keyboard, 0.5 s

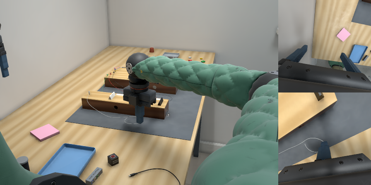R -5 537 943, 0 100 0, 83 0 -55, 0. L -492 330 912, 0 100 0, 94 0 -34, 110. Camera 1374, -1 41 91, 100 2 0

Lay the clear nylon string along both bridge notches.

R> d33 r61 s2 q34
